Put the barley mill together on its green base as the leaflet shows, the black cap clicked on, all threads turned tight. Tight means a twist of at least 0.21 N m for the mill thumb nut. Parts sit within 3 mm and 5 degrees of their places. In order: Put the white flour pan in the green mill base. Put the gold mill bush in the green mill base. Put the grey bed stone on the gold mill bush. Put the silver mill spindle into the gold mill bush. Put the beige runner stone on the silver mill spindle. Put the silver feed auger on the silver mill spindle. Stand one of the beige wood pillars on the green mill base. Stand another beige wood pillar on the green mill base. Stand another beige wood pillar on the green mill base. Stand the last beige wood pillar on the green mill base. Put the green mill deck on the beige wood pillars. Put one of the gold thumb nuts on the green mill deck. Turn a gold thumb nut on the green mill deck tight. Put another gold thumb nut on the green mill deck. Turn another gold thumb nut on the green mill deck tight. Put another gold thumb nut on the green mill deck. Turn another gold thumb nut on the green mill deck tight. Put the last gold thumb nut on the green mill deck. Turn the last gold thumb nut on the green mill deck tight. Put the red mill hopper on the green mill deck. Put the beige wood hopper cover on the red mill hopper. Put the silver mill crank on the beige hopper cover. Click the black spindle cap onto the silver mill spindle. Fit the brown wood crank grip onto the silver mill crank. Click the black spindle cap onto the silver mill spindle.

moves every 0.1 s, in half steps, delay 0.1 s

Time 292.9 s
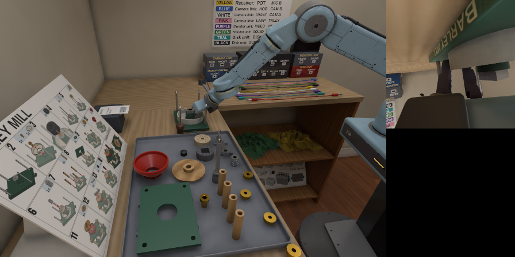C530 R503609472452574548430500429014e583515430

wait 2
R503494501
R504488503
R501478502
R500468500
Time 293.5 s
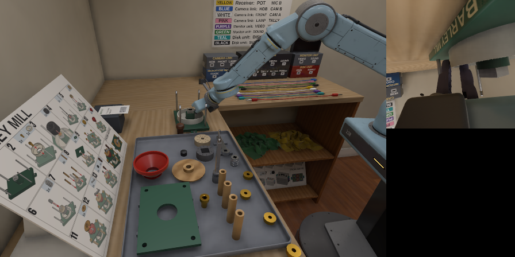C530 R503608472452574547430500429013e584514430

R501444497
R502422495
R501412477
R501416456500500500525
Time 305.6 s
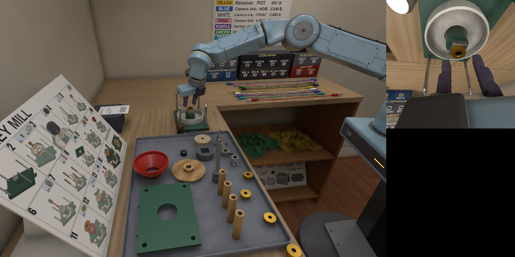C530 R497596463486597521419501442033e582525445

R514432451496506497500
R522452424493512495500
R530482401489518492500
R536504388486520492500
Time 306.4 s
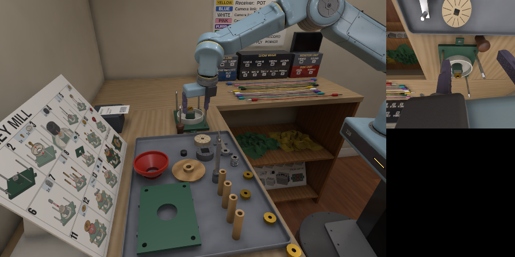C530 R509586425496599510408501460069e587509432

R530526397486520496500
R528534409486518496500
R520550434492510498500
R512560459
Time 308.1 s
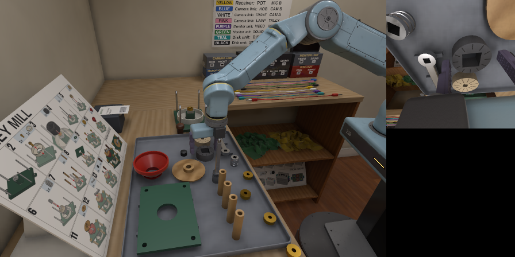C530 R516610400500600500404500473069e582516421

R497510499
hold
hold
R500498500500502500486
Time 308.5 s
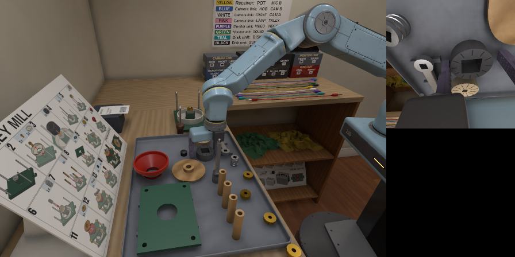C530 R515612400500600500404500473069e581518421

hold
hold
hold
R500500500500498500497
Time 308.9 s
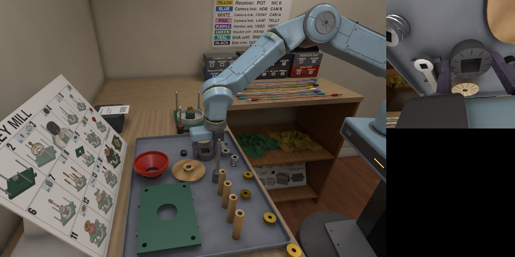C530 R515612400500600500404500474057e581518421

hold
hold
R500488500
R501474502
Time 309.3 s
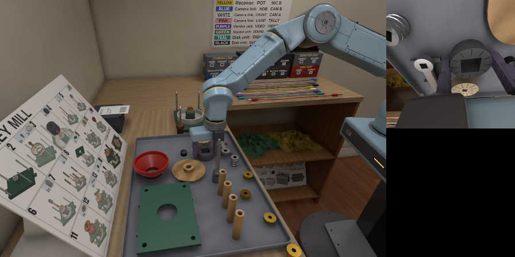C530 R515612400500600500404500473057e581518421

R499454507
R496438514
R493430524
R492436539
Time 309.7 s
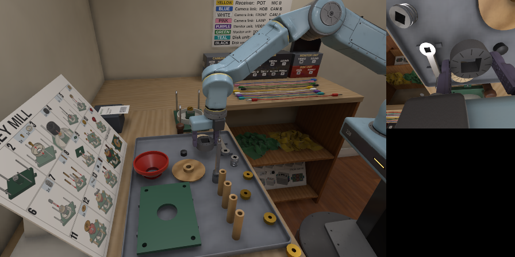C530 R515601402500600500404500473057e583513422

R488448561
R483454580
R480460596500502500500
R478466604
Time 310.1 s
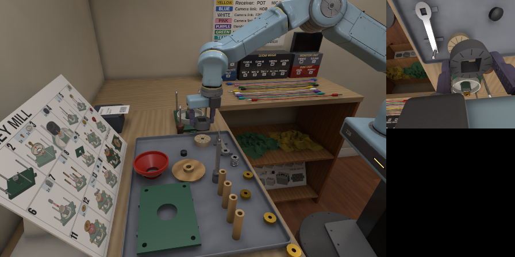C530 R512590416500600500404500473057e586509428

R476468609
R476468609
R478468604
R477472602
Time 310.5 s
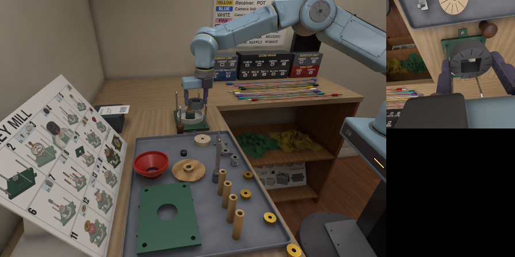C530 R506582439500600500404500474057e586512438

R480486589
R484504575
R489522554
R492538539
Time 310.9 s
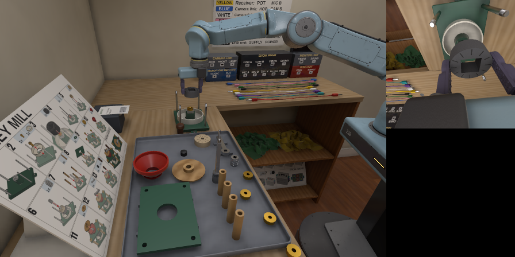C530 R503580456500600500404500474057e583523444

R494550526
R495554516
R498544505
R500528500
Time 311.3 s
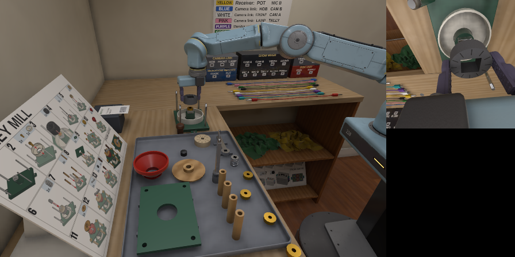C530 R501592463500600500404500474057e581532447

R500514500
hold
hold
hold
hold
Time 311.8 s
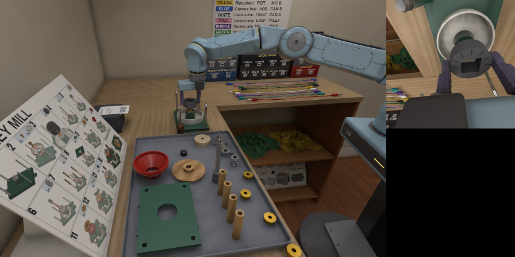C530 R501594463500600500404500474057e581534447

R499504498
R499510498
R500516500
R500516500
R500512500
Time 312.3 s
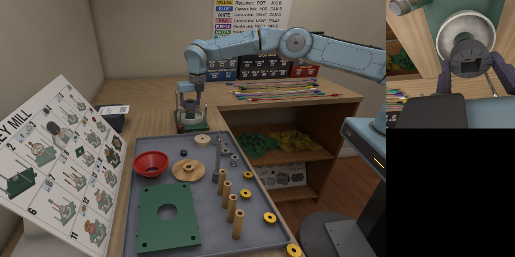C530 R501596462500600500404500474057e580535447

R500508500
R500508500
R500506500
R500506500
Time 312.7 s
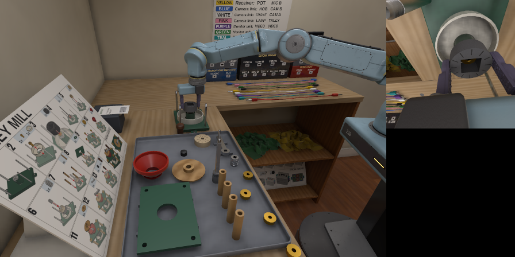C530 R501599462500600500404500474057e580535448

R500506500
hold
hold
hold
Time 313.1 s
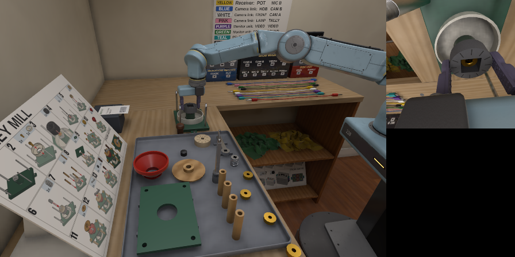C530 R501600462500600500404500474057e580536448

R500502500
R500506500
R500510500
R500508500
hold
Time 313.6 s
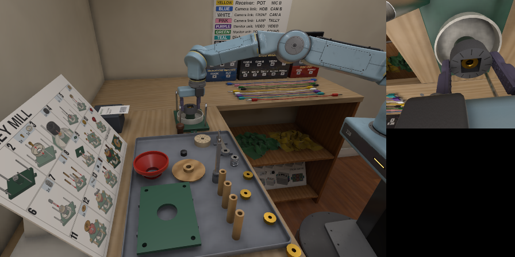C530 R501601462500600500404500474057e580537448

hold
R500502500500500500510
hold
hold
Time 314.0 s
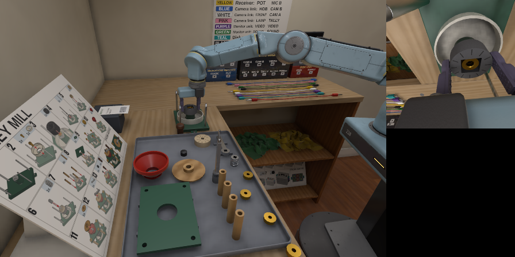C530 R501602462500600500404500474061e580537448

hold
hold
hold
R503494501
R503488501
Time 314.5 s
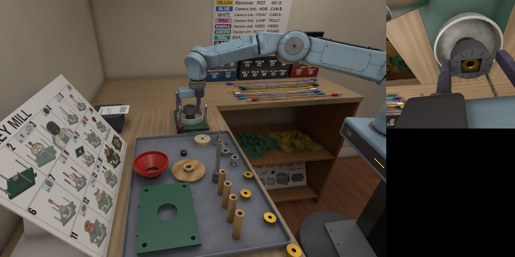C530 R501602462500600500404500474067e580537448

R503480501
R502470499
R502446495
R504426482500500500460
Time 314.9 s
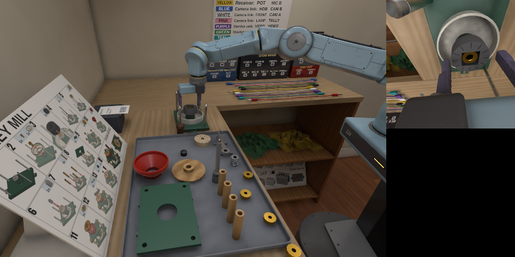C530 R502596462500600500404500474067e581534448

R508430452497502499460
R512442423494504497460e514444481
R517462399491504496469e516444475
R520478388489504497500
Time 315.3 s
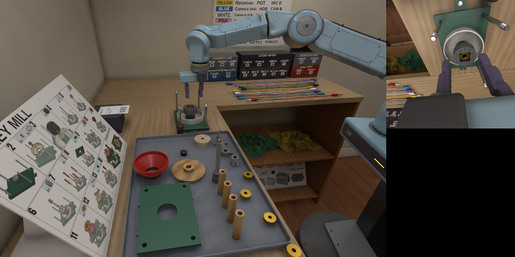C530 R504582450501600497403500475035e583522445

R520484379490504499500
R521484376490504499500
R521484381490504499500
R522484378489506497500
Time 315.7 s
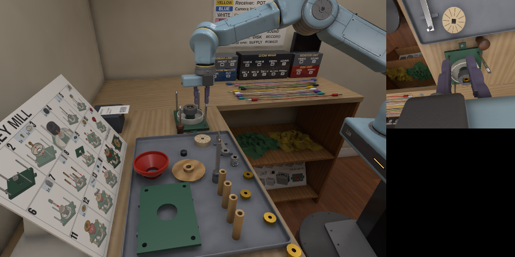C530 R509579424502599490402500478024e586511437

R520484379489506497500
R520484379490504499500
R521484381490504499500
R520484379490504499500
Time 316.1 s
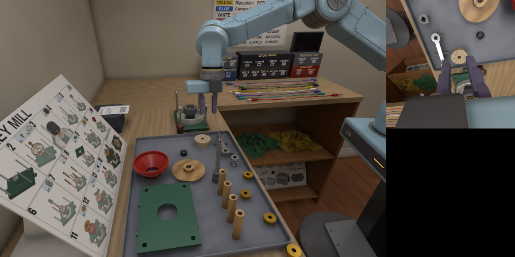C530 R513575398503598483402500482024e588506427

R517486390492504498500
R515488407493504499500
R512492434493502499500
R509494458
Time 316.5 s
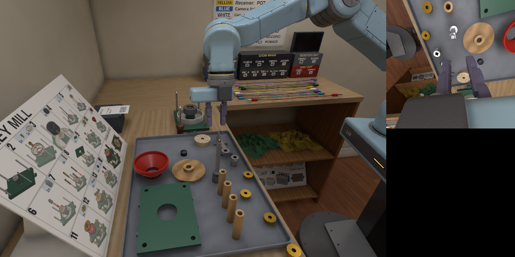C530 R517573376504597477401500485024e589504418

R503498485
R500500496
hold
hold
R501512497
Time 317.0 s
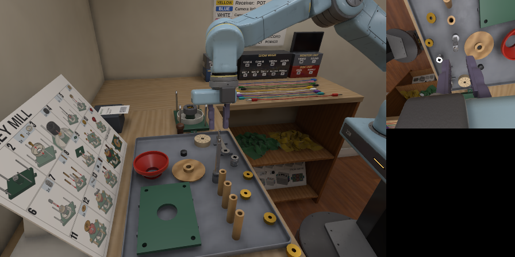C530 R518572372504597476401500485024e589503415

R499524494
R497536490
R499540489500498500500
R499542489
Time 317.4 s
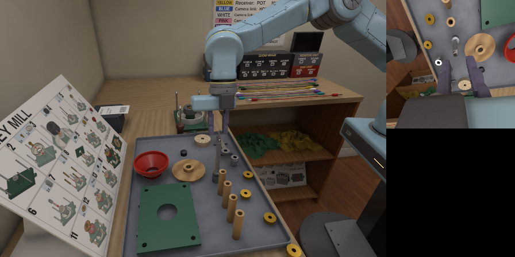C530 R517577371504597476401500485024e587506415

R499538489
R498530492
R497520495
hold
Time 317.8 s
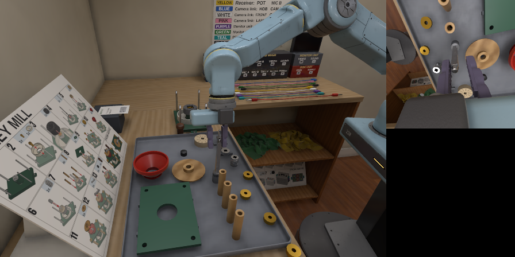C530 R517585369504597476401500484024e585510414

hold
R500500500500500500485
hold
R500500500
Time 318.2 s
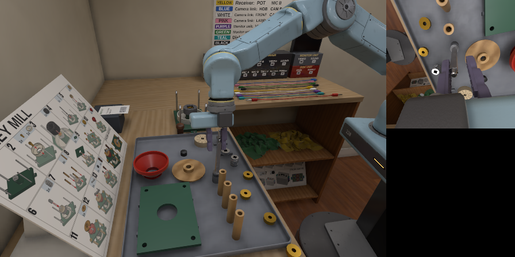C530 R517586369504597476401500484023e585510413

hold
R500500500500500500497
hold
hold
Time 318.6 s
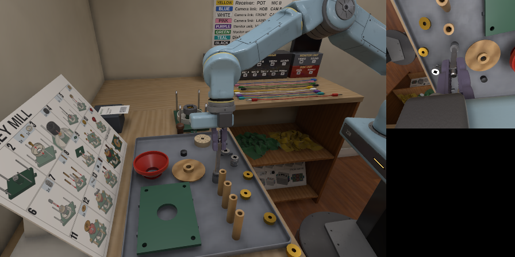C530 R517586369504597476401501484010e585511413

R500486500
R501470502
R499448507
R495438516500504500500
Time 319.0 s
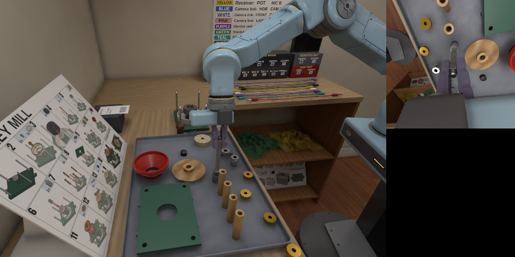C530 R517583369505597476401501484009e585509413

R490448544500520500500
R482468571500538500500
R474482594500550500500
R471484610500556500500
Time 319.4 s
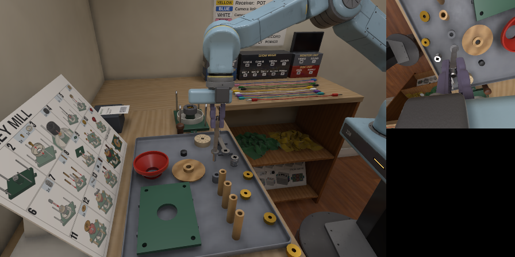C530 R515573378501597475400500498009e588504417

R471484617500558500500
R470484619500558500500
R470486615500556500500
R469486618500558500500
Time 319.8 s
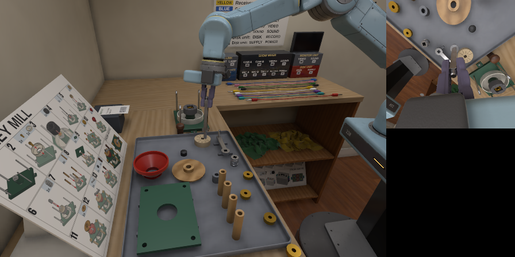C530 R508570402490597477408501540009e591501427

R471484617500558500500
R471484621500558500500
R471484621500558500500
R471484617500556500500
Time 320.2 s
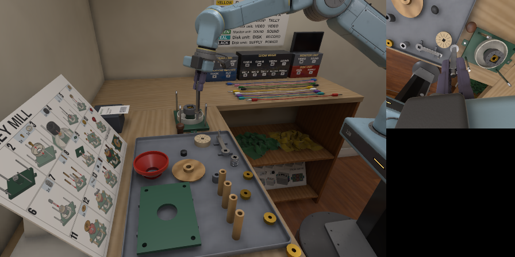C530 R501566428482597483434501576009e591503435

R473486609502552499500
R477490599502548499500
R483502576500538500500
R489516554500528500500
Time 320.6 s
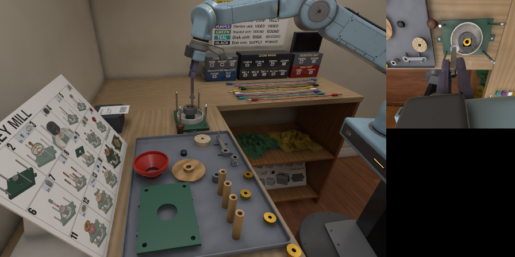C530 R496564449478597491465501594009e587511441

R494526526500514500500
R496526509
R498516501
hold
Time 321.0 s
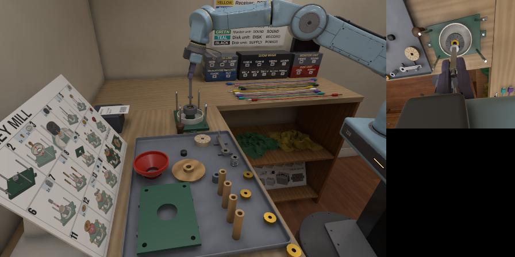C530 R494568459477597495482501598009e585517443

hold
hold
R500504500
R500510500501500502500
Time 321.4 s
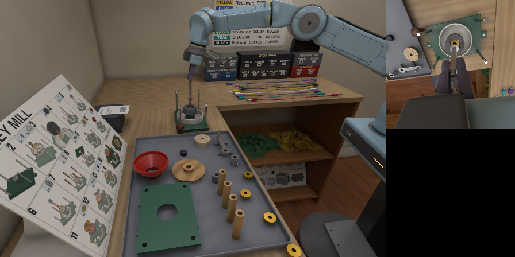C530 R494569459476597495482501598009e585517443

R500512500
R500510500
R500508500
R500508500
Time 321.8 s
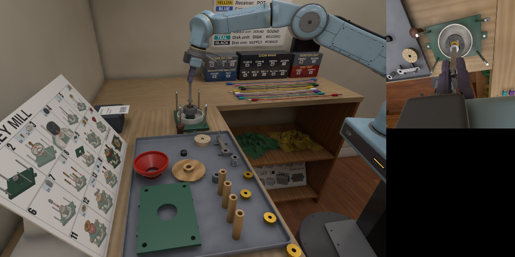C530 R494571459476597495482501598009e585517443

hold
R500502500
hold
hold
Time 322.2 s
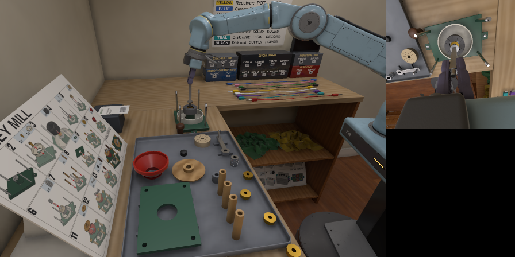C530 R494572459476597495482501598009e585517443

R500508500
R500518500
R500524500
R500522500
R500518500
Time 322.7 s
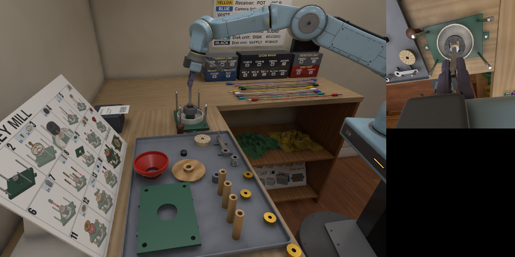C530 R494576459476597495482500598009e585518444

R500516500
hold
hold
R500502500501498497509
